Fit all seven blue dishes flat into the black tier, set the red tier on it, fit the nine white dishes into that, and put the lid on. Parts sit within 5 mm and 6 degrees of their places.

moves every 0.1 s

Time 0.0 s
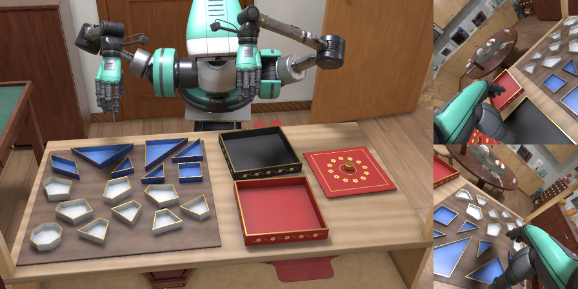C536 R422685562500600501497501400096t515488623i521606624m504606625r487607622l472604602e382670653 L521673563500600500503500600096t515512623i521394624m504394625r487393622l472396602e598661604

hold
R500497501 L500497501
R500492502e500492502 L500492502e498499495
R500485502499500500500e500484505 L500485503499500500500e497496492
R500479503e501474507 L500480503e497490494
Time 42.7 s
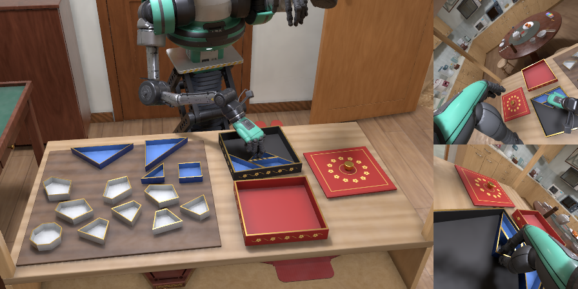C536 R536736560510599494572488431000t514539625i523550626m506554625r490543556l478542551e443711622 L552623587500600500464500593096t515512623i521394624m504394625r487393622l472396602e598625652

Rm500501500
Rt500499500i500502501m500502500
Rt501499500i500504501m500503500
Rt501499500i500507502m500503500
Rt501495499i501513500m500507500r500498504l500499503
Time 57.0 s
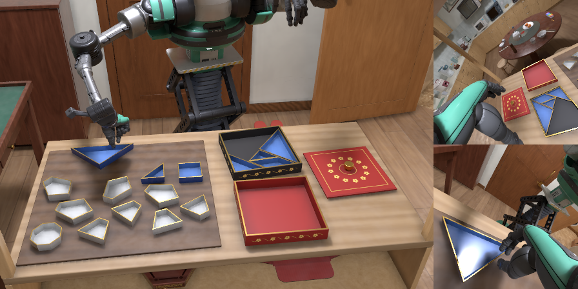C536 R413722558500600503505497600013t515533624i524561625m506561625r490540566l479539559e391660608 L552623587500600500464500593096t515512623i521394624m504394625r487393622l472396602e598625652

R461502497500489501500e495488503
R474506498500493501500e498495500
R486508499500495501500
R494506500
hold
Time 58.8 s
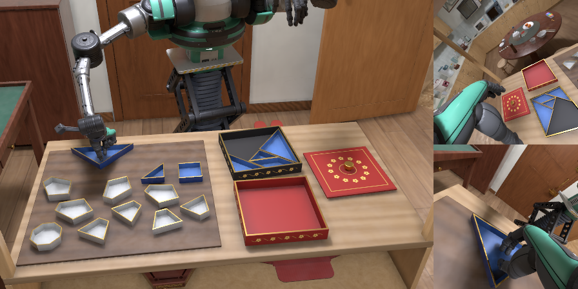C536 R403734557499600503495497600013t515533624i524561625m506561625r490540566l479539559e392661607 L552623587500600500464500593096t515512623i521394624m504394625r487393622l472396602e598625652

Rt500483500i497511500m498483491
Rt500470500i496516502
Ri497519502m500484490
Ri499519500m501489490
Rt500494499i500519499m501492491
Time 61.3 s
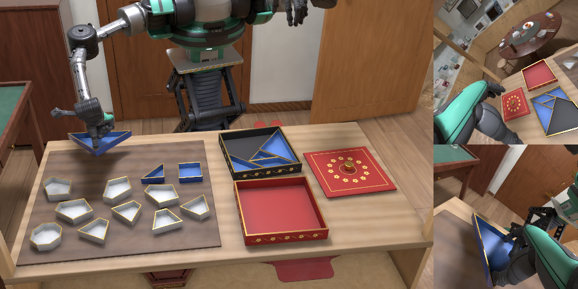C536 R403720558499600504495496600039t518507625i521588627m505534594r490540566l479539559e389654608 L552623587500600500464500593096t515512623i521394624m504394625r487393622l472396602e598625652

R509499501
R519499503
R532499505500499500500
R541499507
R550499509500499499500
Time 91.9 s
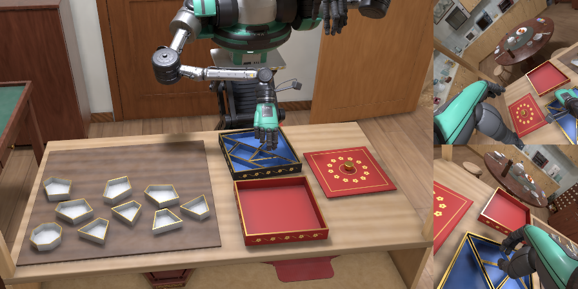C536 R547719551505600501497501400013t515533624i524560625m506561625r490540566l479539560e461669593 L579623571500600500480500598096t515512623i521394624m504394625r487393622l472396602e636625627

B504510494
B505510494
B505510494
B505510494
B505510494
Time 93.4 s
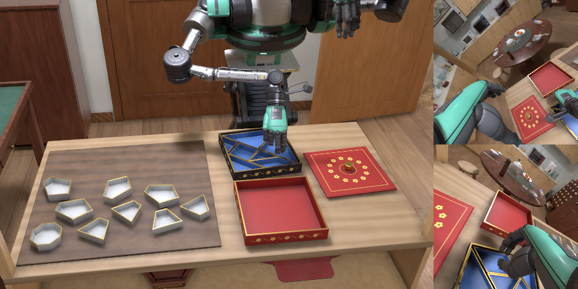C536 R554719547505600501492501400013t515533624i524560626m506561625r490540566l479539560e470669594 L587623565500600500486500599096t515512623i521394624m504394625r487393622l472396602e646625618

hold
hold
B500501499
hold
B501502499
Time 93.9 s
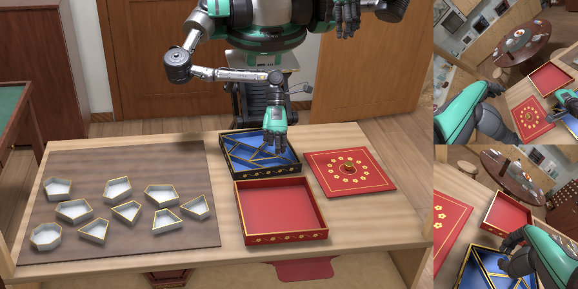C536 R554719546505600501492501400013t515533624i524560626m506561625r490540566l479539560e470669594 L587623565500600500486500599096t515512623i521394624m504394625r487393622l472396602e647625617

B501502499
B502504498
B502504498
B502504497
B502504497
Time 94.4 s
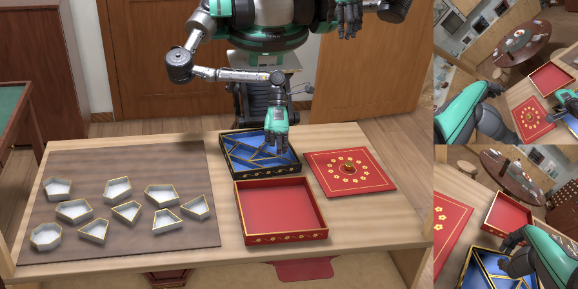C536 R555719546505600501491501400013t515533624i524560626m506561625r490540566l479539560e471669594 L588623564500600500487500599096t515512623i521394624m504394625r487393622l472396602e648625616

B502505497
B502505497
B502505497
B502504498
B502504498
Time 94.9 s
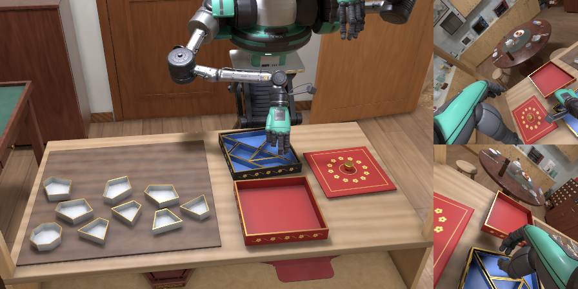C536 R556719545505600501490501401013t515533624i524560626m506561625r490540566l479539560e473669594 L590623563500600500488500599096t515512623i521394624m504394625r487393622l472396602e650625614

B502503498
B502503498
hold
hold
hold
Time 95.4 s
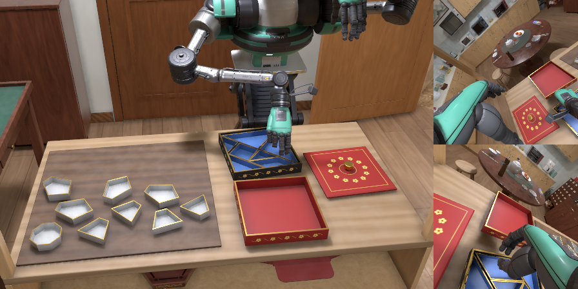C536 R557719544505600501489501401013t515533624i524560625m506561625r490540566l479539560e474669594 L590623562500600500488500599096t515512623i521394624m504394625r487393622l472396602e651625613

hold
hold
hold
hold
hold
Li501500500r500513502l500503502
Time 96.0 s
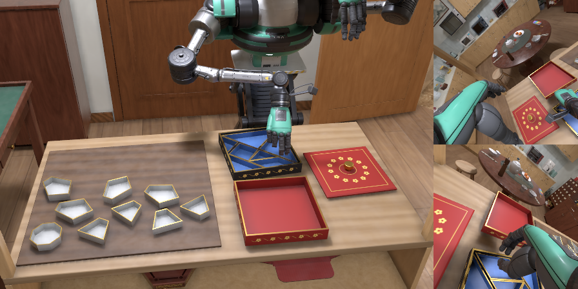C536 R557719544505600501489501401013t515533624i524560626m506561625r490540566l479539560e474669594 L590623562500600500488500599096t515512623i521394624m504394625r487394622l472396602e651625613

Li502500500m501500500r500540494l502524507
Li502500500m502500500r502560468l506556494
Lr503549450l507559464
Lr502522455l504535454
Lr501504477l501507469
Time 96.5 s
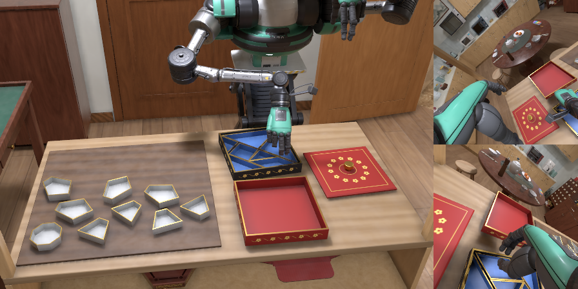C536 R557719544505600501489501401013t515533624i524560626m506561625r490540566l479539560e474669594 L590623562500600500488500599096t515512623i523394624m506394625r490460571l478462568e651625613

Ll500499487
Rt500499500i500501500m500501500 Lt500499500i500503501m500501500r500499497
R499500498500498500500t500497500i500503500m500503500 L499504497500502500500t500494501i500510501m500507500e503500502
R496500495500495500500m500502500 L498511493500505500500t500489501i500514501m500512500r500500499e507500505
R493500491500491500500 L497520487500509500500t500485501i501512500m500512500e511500508
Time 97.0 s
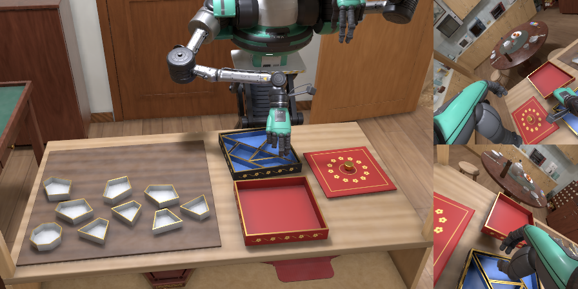C536 R556719543504600501494501400018t515530624i524563625m506563625r490540566l479539560e473669594 L589626560500600500493500600083t515503624i523407626m506403625r490460566l479461560e652625614

R491500487500488500500 L497527482500512500500t500487500i501511500m500512500e511506506
R491499486499488501500 L496527481500513499500t500488500i500511500m500512500e507509502
R492501489500489503500 L496526483499512497500t500487500i500511500m500512500e502513497
R493500490499490504500 L496522485499510495500t500487500i500511500m500512500e499510496
R494500490499490504500 L496521486499510495500t500490500i500512500m500512500
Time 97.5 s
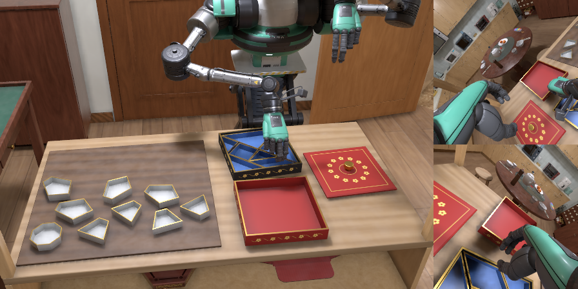C536 R551720537500600501514501401018t515530624i524563626m506563625r490540566l479539560e469667595 L588639551506600500514499599044t515483624i524425626m506423625r490460566l479461560e655630614

R494499490499490504500 L496521486499510495500t500491500i500513500m500512500
R494499490499491505500 L496521487498510495500t500491500i500506500m500512500
R494500491499491505500 L496522487498510495500t500491500i500505500m500505500
R494500491499490504500 L496521487498510495500t500496500m500504500e496515494
R494500491498490504500 L496521486498510495500m500501500e497515495
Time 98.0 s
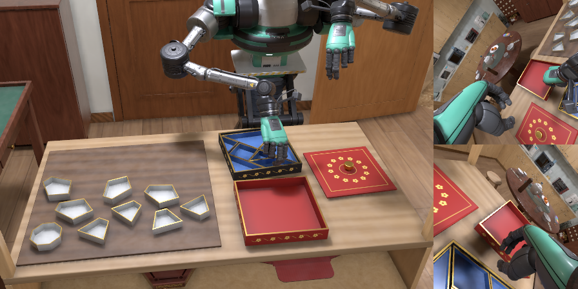C536 R548720532492600499532501405018t515530624i524563626m506563625r490540566l479539560e468665595 L586650544514599495532500595021t515472625i524436626m506435626r490460566l479461560e653635612

R494500491498491504500 L496521486498509495500t501491497i499506498m500506498r500500499l500499498e497511496
R493501491498491505500 L496522487498509495500t500498500i500501500m501501500r500499500l500500499e497507497
R493500491498491505500 L496521487498510495500t500493498i499503499m500503499r500500499l501500499e497509497
R494500491498491504500 L496521487497510495500t499503501i500497501m500498501e497509497
R494501491498491504500 L496522487497510496500i500498500r500500501l500500501
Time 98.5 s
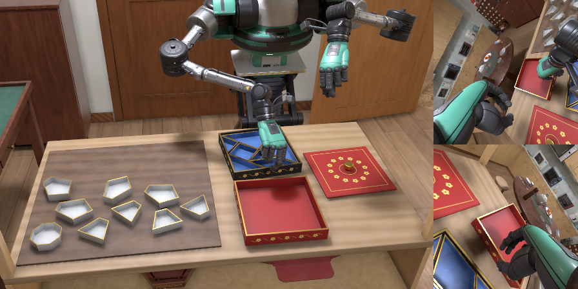C536 R545720527485599493547501412018t515530624i524563626m506563625r490540566l479539560e467663595 L584662536522597489548500588015t515467624i523438625m506438625r490460565l479461559e652640610

R494499490497490504500 L496521487497510496500r500500501l500500501
R493500491497490504500 L497521487497510496500
R493500491497491503500 L497521487496510496500
R493500491497491503500 L496521487496510496500
R494500491497490504500 L496521487496510496500
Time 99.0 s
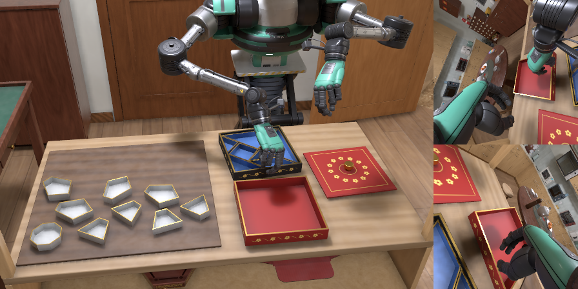C536 R541720521480597485561501421018t515530624i524563626m506563625r490540566l479539560e466662596 L582673529526594479563500578018t515470624i523437625m506437625r490460566l479461560e650646609

R494500492497490504500 L496521487497510496500
R493500491497491503500 L497522487496510496500
R493500491497491503500 L497522487496509496500
R493501491497491503500 L497521487496509497500
R493500491496491503500 L497521487496510497500
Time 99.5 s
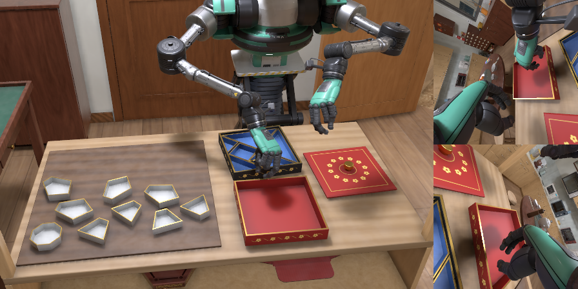C536 R537721516477595476574501432018t515530624i524563626m506563625r490540566l479539560e465661596 L581684522528591468575500566018t515470624i523437625m506437625r490460566l479461560e648651608

R494500491496490503500 L497522487495510497500e498506499
R494500491496490503500 L497521487495510497500e497507499
R493501492496491503500 L497521487495510497500e496509499
R493500492496491503500 L497521487496510497500
R493500491496491503500 L497521487495510497500
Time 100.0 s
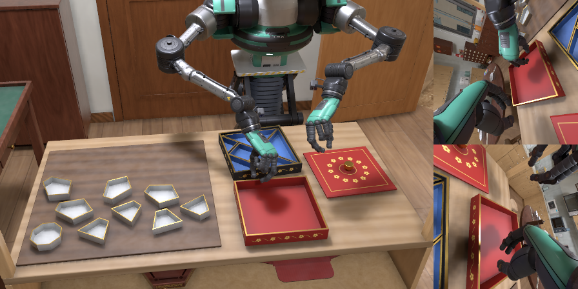C536 R534721512477592467583501445018t515530624i524563626m506563625r490540566l479539560e464661597 L579694515526587458585500553018t515470624i523437625m506437625r490460566l479461560e646655607

R493500491496490502500 L497522488495510498500
R492500491496490502500 L498522488495510498500
R492501491496491502500 L498522487495510498500
R493500491496491502500 L497521487495510498500
R493501491496491502500 L497521487495510498500
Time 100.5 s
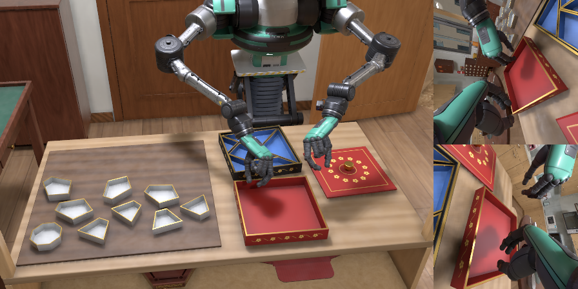C536 R531721506481588456592501461018t515530624i524563626m506563625r490540566l479539560e463660597 L577706507520581445594500535018t515470624i523437625m506437625r490460566l479461560e643661606

R492500491495491502500e498497500 L498521487494509498500
R492500492495490502500 L498522487494509498500
R492500491495490501500 L498524485493511498500
R493500491496490501500 L497526483492513498500
R493501491496491501500 L497525486493511499500
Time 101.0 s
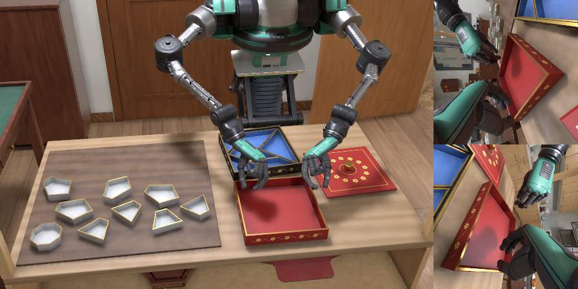C536 R527721501487583446597501478018t515530624i524563626m506563625r490540566l479539560e462661597 L575719499511573433599500517018t515470624i523437625m506437625r490460566l479461560e636668605

R493501491495491501500 L498519490496508499500
R492501491495491501500 L500510494498505500500
R492500491495490501500
R492500491495490501500 L500500500
R492501491495490500500
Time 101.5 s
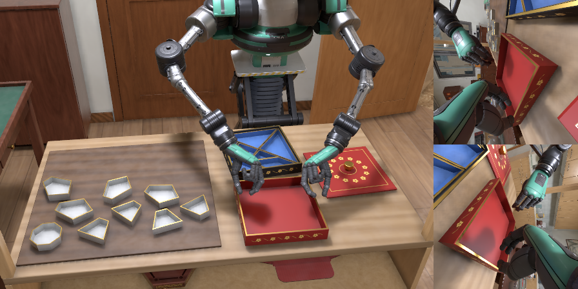C536 R524722496495579439600501493018t515530624i524563626m506563625r490540566l479539560e463665598 L575722496507572431599501511018t515470624i523437625m506437625r490460566l479461560e631672605

R491502490494489500500
R490503488492488501500
R491505489493490501500
R494507493496493500500
R497506497499496500500
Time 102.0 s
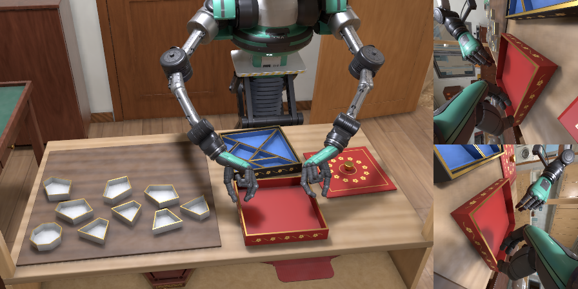C536 R520724491507573432599500511018t515530624i524563626m506563625r490540566l479539560e468671597 L575723496507572431599501511018t515470624i523437625m506437625r490460566l479461560e631672605

R499502499
hold
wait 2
R500500500
R500502500 L500502500
R500508500 L498508501501500499500
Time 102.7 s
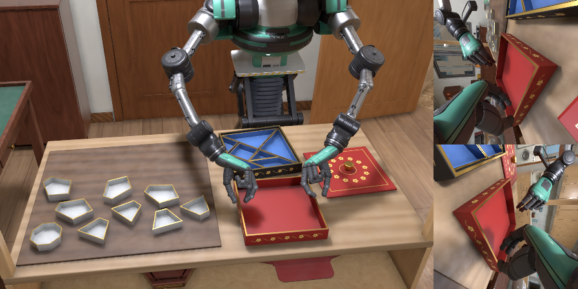C536 R520725491507573432599501512018t515530624i524563626m506563625r490540566l479539560e469671596 L575723496507572430599501511018t515470624i523437625m506437625r490460566l479461560e631672605

R500514501499500500500 L497515501
R500519501 L498520501
R500520500 L500521501
R500517500 L500516500
R500512500 L501511500
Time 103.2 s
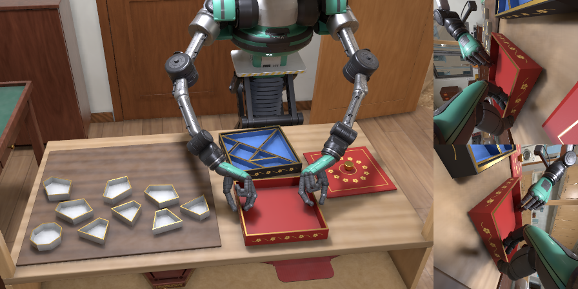C536 R520733491508572431599501512018t515530624i524563626m506563625r490540566l479539560e473676597 L574731497507572431599500511018t515470624i523437625m506437625r490460566l479461560e626676606

L500505500
hold
hold
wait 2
Rt500503500i500496500m500496500 Lt500496500i500503500m500504500
Rt500505500i500495500m500495500 Lt500495500i500504500m500505500
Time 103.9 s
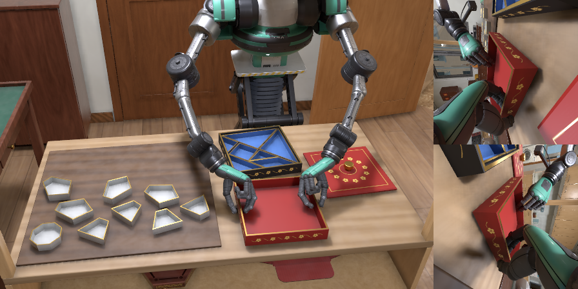C536 R520735491508572431599501512017t515531624i524562626m506562625r490540566l479539560e473676597 L574733497507572431599500511017t515469624i523437625m506437626r490460566l479461560e625677606

Ri500494500m500495500 Li500504500m500505500
Rt500504500i500494500m500495500 Lt500496500i500504500m500505500
Rt500504500i500494500m500495500 Lt500496500i500504500m500505500
Rt500504500i500499499m500495500 Lt500496500i500504500m500506500
Rt500504500i500500499m500500499 Lt500496500i500505500m500501499
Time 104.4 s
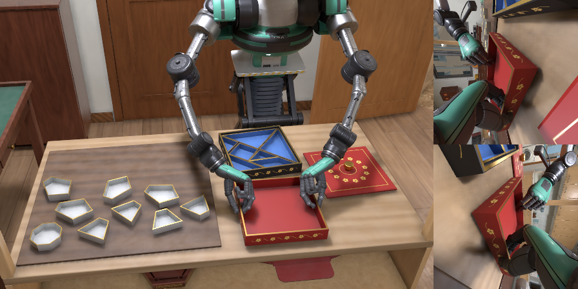C536 R520735491508572431599501512004t515537624i524556626m506556626r490540566l479539560e473676597 L574733497507572431599500511005t515463624i523443625m506444626r490460566l479461560e625677606

Rt501510496i498492497m500494496r500500499 Lt500497499i500502499m500503498
Rt503526488i496483494m499486492r500500497l500500498 Lt502480492i498509496m499511494r500500498l500500498
Rt506538477i494476489m498478487l501500497 Lt505465481i496517491m498519489r500500497
R500498501t506539476i495476488r500500497 L500498501t506460475i495521489m498523486r500500497l501500497
R500494501t506539476r500500497l501501497 L500493501r500500497
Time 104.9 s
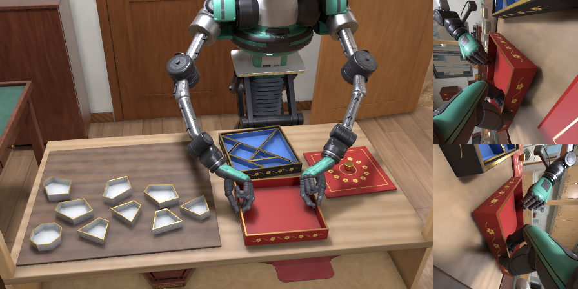C536 R520735491508572431599501512000t515539624i524554626m507554625r490540563l479539557e473676597 L574733497507572431599500511000t515460624i523445625m507445625r490460564l479461558e625677606

R500488500r500500497e494491499 L500487500r500500497l501499497
R500479500r500500497l500500498 L500479500i494520490r500500497e510488498
R499473503r500500497l500500498 L499473504r500500497l500500498e516485498
R499471511 L499470512r500499497l500500498e526484502
R497474522500499500500r500501498l500501498 L497474524e533486506
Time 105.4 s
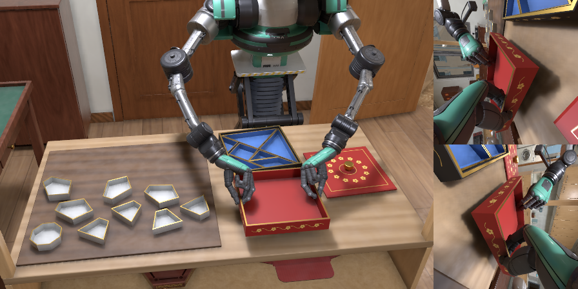C536 R519725492507572431599501512000t515540623i523554626m506554625r490540559l479540553e467671598 L574723498507572431599500511000t515459623i524445625m507445625r490460559l479460554e633672605

R495485536500498500500 L495485538500499500500e539489512
R494494544500498500500 L493495549500498501500r499499498l500499499
R493500549500498500500r499501499l500501499 L493499553500497501500
R494499549500498500500 L493499553
R494499548500498500500 L493499552501498500500r500499499l500499499
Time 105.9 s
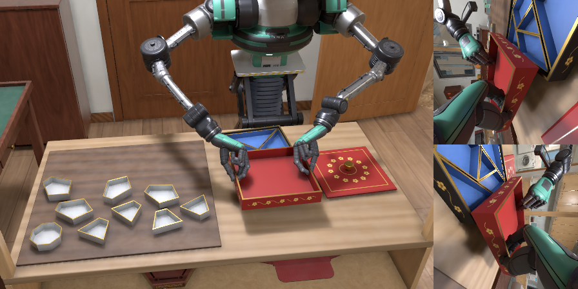C536 R516721514510572431599501515000t515540623i523554626m506554625r490541557l478541551e448666612 L571720521509572431599500514000t515459623i524445625m507445625r490458557l478459552e651671614

R494499548501498500500r500501499 L493500552501498500500
R493500548501497500500 L493500552500497500500
R493500548 L493499552
R494499547500498500500 L493499552500498500500
R494499546500498500500 L494499551501498500500
